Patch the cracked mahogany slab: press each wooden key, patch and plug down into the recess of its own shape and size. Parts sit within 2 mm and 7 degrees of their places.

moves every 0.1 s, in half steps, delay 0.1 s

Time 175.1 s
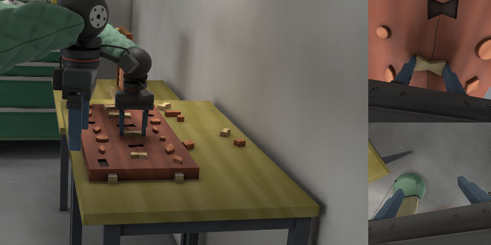C516 R463587508500600500505500400110e374562424 L475642687500600500401500483054e414576797

hold
L496494500
L497484501
L499474502e506486497
L499472502
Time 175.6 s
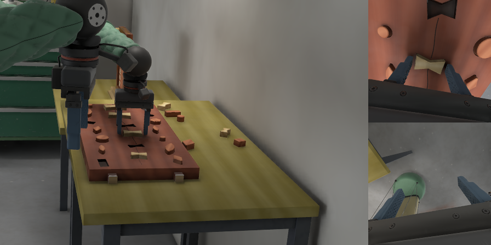C516 R462586507500600500505500400110e373562424 L474640687500600500401500483067e414576797

L499474502
hold
hold
hold
L499498502500500500463
hold
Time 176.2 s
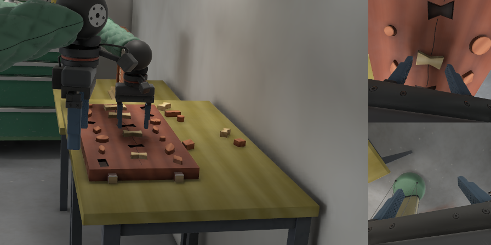C516 R462586507500600500505500400110e373562424 L474636687500600500401500483067e414573798

hold
hold
hold
hold
L496504502
L496514502
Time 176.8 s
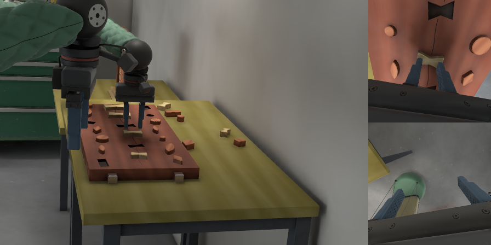C516 R462586507500600500505500400110e373562424 L475636687500600500401500483030e414573798

L497520501
L499522502
L499522502
L499530502
L499534502
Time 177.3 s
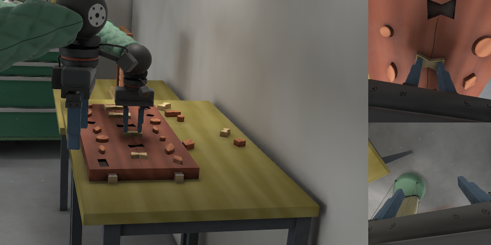C516 R462586507500600500505500400110e373561424 L474639687500600500401500483030e414575797

L499536502
hold
hold
hold
L499516502
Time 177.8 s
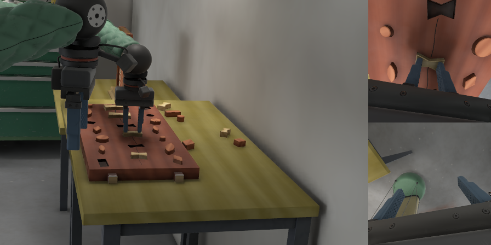C516 R462586507500600500505500400110e374561424 L474639687500600500401500483030e414575797

L499498502
L499486502
L501476503
L517472503501498498500e516484493
L539476504501496498524
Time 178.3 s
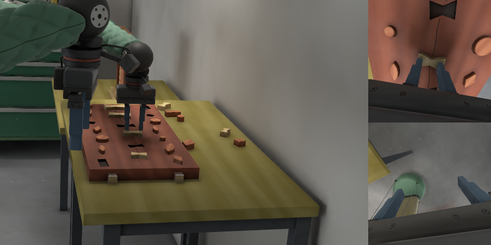C516 R463586508500600500505500400110e373562424 L475636687500600500401500483030e414574797

L568486507500494500500
L585492509500492500500
L594498510500492500500
L591496511498492499500e546500469
L591496511498492499500e547500467
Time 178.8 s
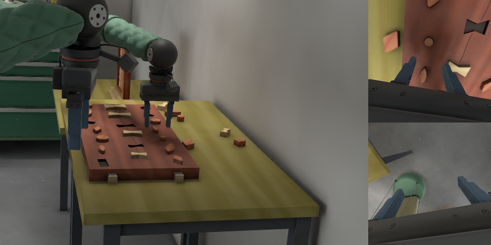C516 R463586507500600500505500400110e373562424 L495634689499600500403500477054e422573793

L589496510499492497500e548502465
L576502509501492498500e544502468
L562504508501494498500
L540506507501496498500
L520506505500496500500
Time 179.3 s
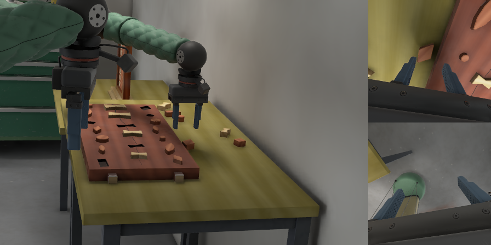C516 R462586507500600500505500400110e373562424 L515635691500600500404500471054e431572786

L507502504
hold
hold
L499514502499500497490
L500530500
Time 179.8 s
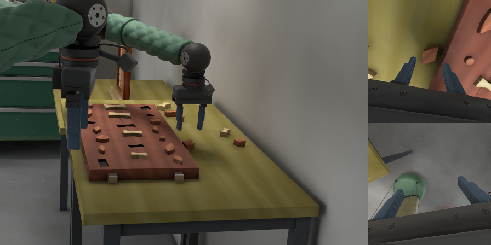C516 R462586507500600500505500400110e373562424 L517635691500600500405500470054e432573785

L497542501
L497540501
L499536502
L499536502
L498540503
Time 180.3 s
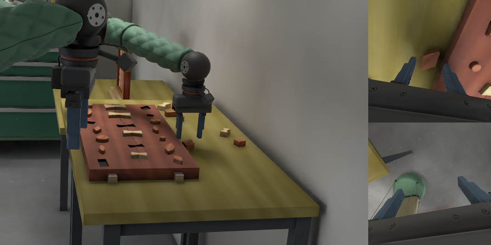C516 R462586507500600500505500400110e373562424 L516642691498600499405498470050e433576785

L506542506502500492460
L506542506501500494460
L521542512502498489473
L503502502500500500522
L485480494
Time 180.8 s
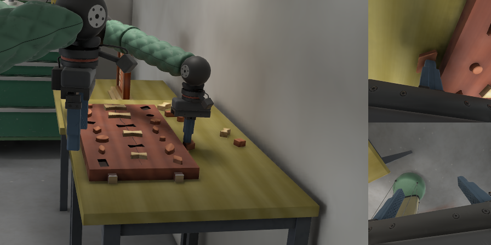C516 R463587508500600500505500400110e374562424 L517645691497600499405496470000e433578784

L472480493500502504500
hold
R491494499
hold
hold
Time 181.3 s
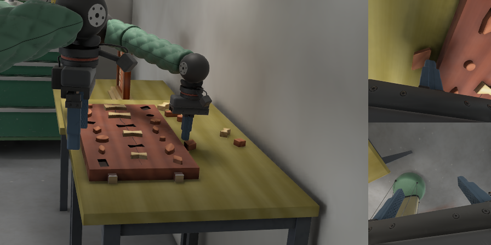C516 R462586507500600500505500400110e373562424 L514643690495600499404495471001e432577785

hold
L497490501501500494477
L499478502502500489500
L501462503502500489500
L502458504500498496540
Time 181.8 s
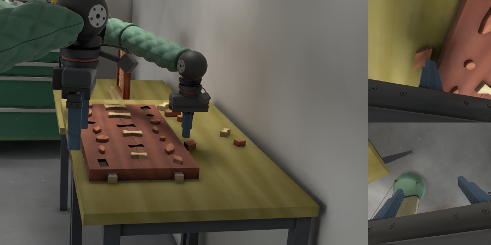C516 R462586507500600500505500400110e372562424 L514640690500600500404500471000e432576785

L505468507500498500540
L506484510500498500540
L505494507500500500540
L500496504500500500531
hold
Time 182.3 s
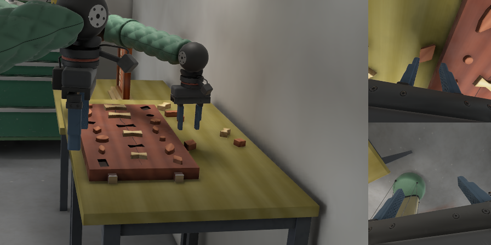C516 R462586507500600500505500400110e373562424 L516635691501600500405501470052e431574786

hold
L499498502
hold
hold
hold
hold
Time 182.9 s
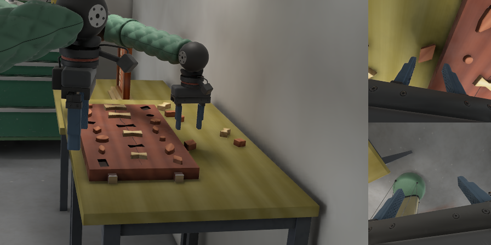C516 R462586507500600500505500400110e373562424 L516635691501600500405501470054e431574786

hold
L496498502
L495498504
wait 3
L509502501499500502493
L517508498e522500482
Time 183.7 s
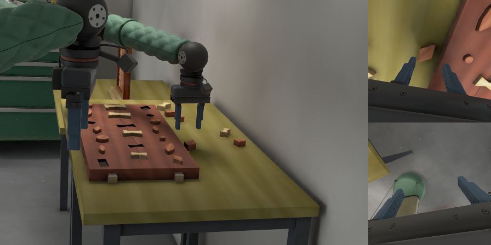C516 R462586507500600500505500400110e373562424 L516635692501600500405501470054e431574786

L514518499
L504528500
L498538503
L496538502
L497534501
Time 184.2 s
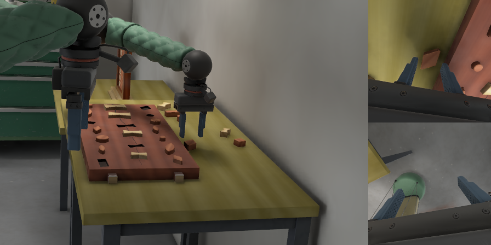C516 R462586507500600500505500400110e372562424 L518642691500600500405500470047e433576785

L497526501
L497516501
L497508501
L499502502
hold
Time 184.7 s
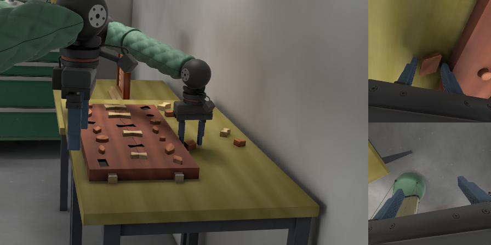C516 R462586507500600500505500400110e372562424 L518647691500600500405500470047e433579784

hold
L497498501500500500460
L497498501500500500460
L497498501500500500460
L499498502500500500490
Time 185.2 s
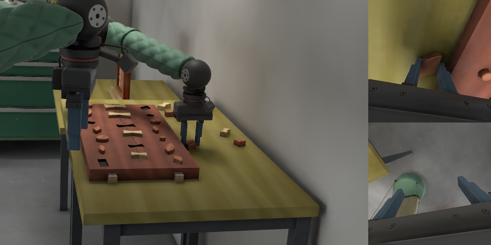C516 R462586507500600500505500400110e372562424 L518648691500600500405500470032e433579784

L499498502500500500490
L499498502500500500490
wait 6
L496486502
L495472504
L492454514
L485442526e485478514
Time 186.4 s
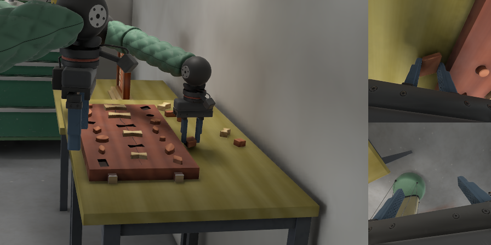C516 R462586507500600500505500400110e372562424 L518644692500600500405500470032e433578784

L474436550e464472530
L464442571500498500500e450472538
L454456584
L453466590500496500500
L452480592
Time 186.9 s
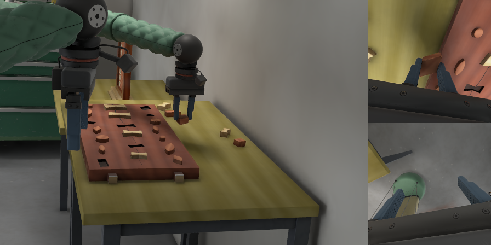C516 R462586507500600500505500400110e372562424 L510631707500600500405500469032e421572794

L451492594
L451496594500498500500e420490539
L451498594
L451496594500498500500
L450498596
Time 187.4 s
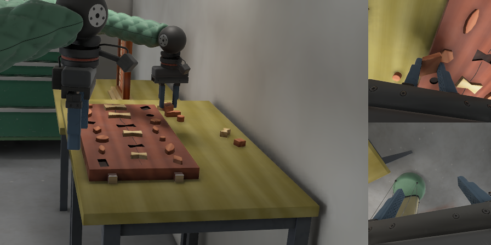C516 R462586507500600500505500400110e372562424 L498629731500600500406500467032e398569805

L452498595502498501500
L451500594502496501500
L452502592
L453502590500498500500
L460504578500498500500
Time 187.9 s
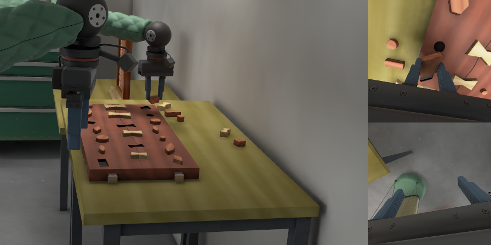C516 R462586508500600500505500400110e373562424 L486630755500600500406500465032e375568812

L467508562
L478510538500498500500
L487508523
hold
L496498502
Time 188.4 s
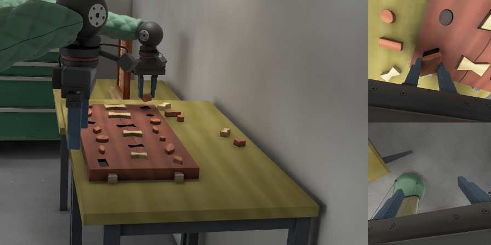C516 R462586508500600500505500400110e373562424 L480633767500600500407500464032e363568814

hold
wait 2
L498498499
L499498497
L499498495
hold
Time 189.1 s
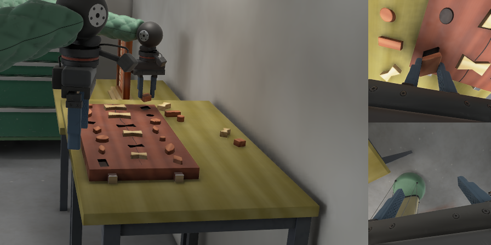C516 R462586508500600500505500400110e373562424 L479633767500600500407500464032e362568814

hold
hold
L499510502
L499524502
L497530501
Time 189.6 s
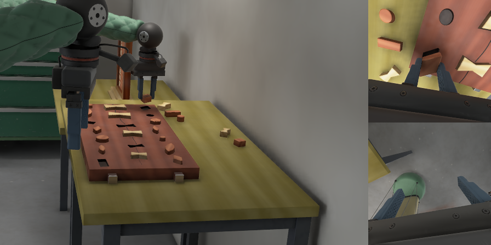C516 R462586508500600500505500400110e373562424 L480634767500600500407500464032e363568814

L498526499
L498520499
L498516499
L498522499
L498530499
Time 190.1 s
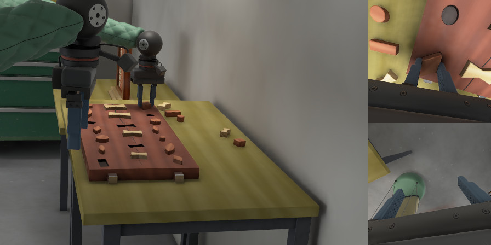C516 R462586508500600500505500400110e373562424 L480640767500600500407500464032e363569814

L498538499
L498540499
L497538501
hold
L497538501
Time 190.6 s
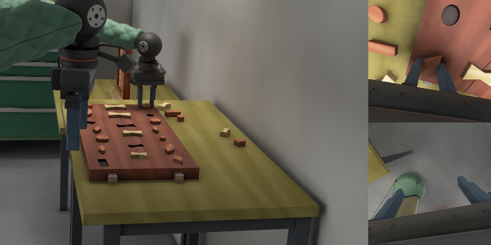C516 R462586507500600500505500400110e373562424 L480641767500600500407500464032e364569814

hold
L497534501
L497518501
L497502501500500500513
L498498499
hold
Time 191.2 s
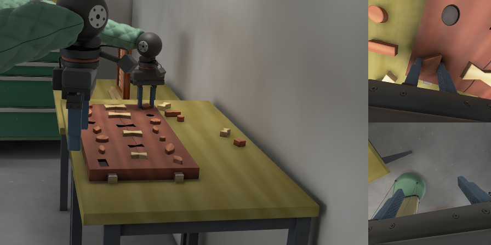C516 R463587508500600500505500400110e374562424 L480641767500600500407500464032e364569814

hold
L496494500
L496482500
L498472499
L498470499
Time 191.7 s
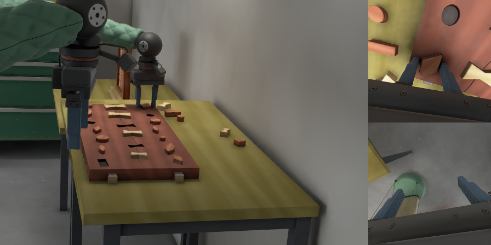C516 R462586508500600500505500400110e373562424 L479641767500600500407500464045e363569814

L500476500
L500484500
L498492499
hold
L497498501500500500460
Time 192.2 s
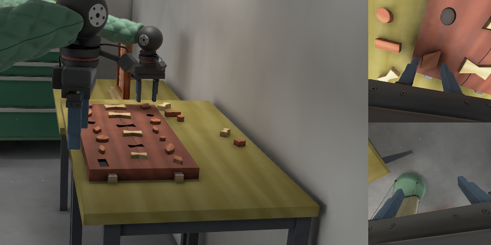C516 R462586508500600500505500400110e373562424 L480636767500600500407500464045e363568814

L498498499500500500460
L498498499500500500460
L498498499500500500468
hold
hold
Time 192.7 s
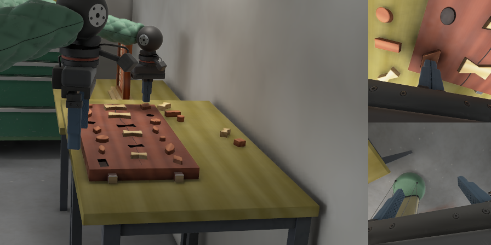C516 R462586508500600500505500400110e373562424 L480636767500600500407500464000e363568814

hold
L498506499
L498516499
L498522499
L498522499e513498501
L498524499
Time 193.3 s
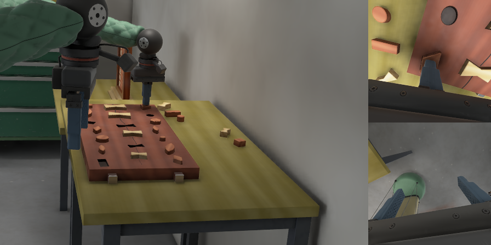C516 R462586508500600500505500400110e373562424 L480639767500600500407500464000e363569814

L497532501
L497536501
hold
hold
hold
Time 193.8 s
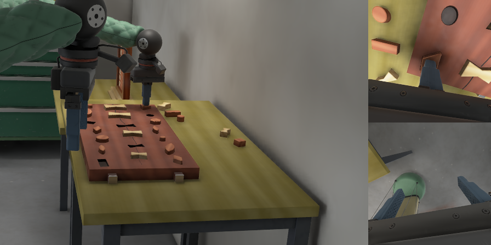C516 R462586507500600500505500400110e373562424 L480639767500600500407501464000e364568814

L497516501
L497500501
L498490499
L499482502500498500500
L500474507501490498500
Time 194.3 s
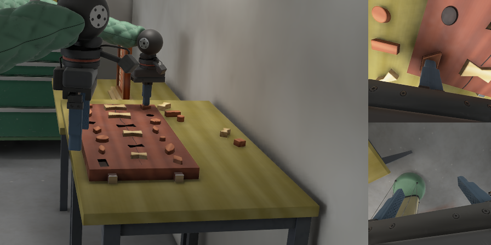C516 R463587508500600500505500400110e373562424 L480639767499600500407499464000e364568814

L505474519501482498540
L515482534500472500540
L525490549500466500540
L530496556500462500540
L529496558500460500540
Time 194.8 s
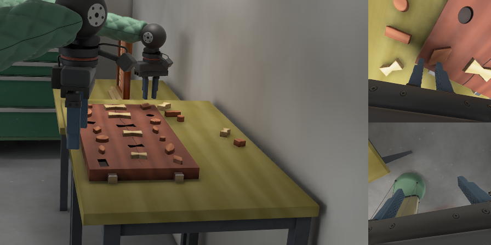C516 R462586508500600500505500400110e373562424 L483634773500600500415500448034e364568814

L527496557500460500523
L525496556501460498500
L525496556501462498500
L526498554501460498500
L522500545500462500500
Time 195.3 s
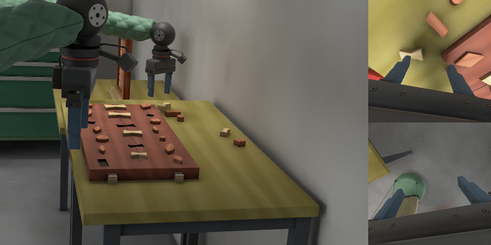C516 R462586508500600500505500400110e373562424 L491634788500600500438500421076e367568813

L517502535500466500500
L511502525500474500500
L506502513503482499500
hold
hold
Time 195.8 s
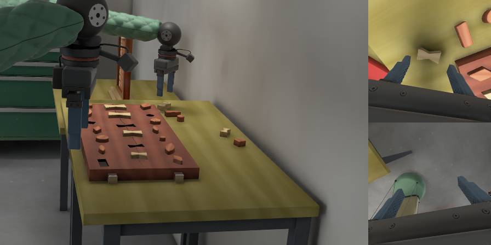C516 R462586508500600500505500400110e373562424 L495636797500600500461500408076e370569813

L498496499500500500500
hold
L498500499
L497512498e512496500
L497526498
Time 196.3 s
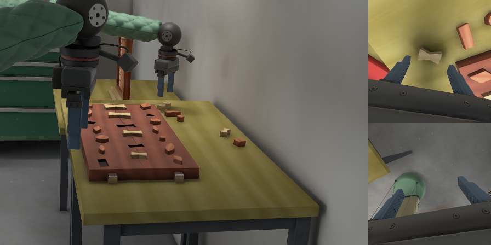C516 R462586508500600500505500400110e373562424 L495636797500600500462500407076e370569813

L498536499
L498540499
L498536499
L498526499
L498514499
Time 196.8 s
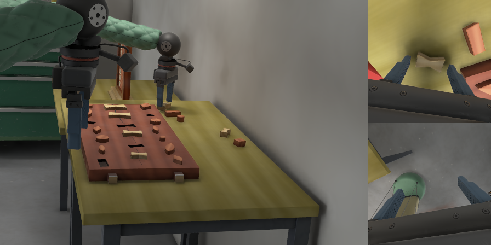C516 R462586508500600500505500400110e373562424 L495646797500600500462500407076e371570813

L498506499
hold
hold
L498498499500500500460
L498498499500500500460
L498496499500500500460
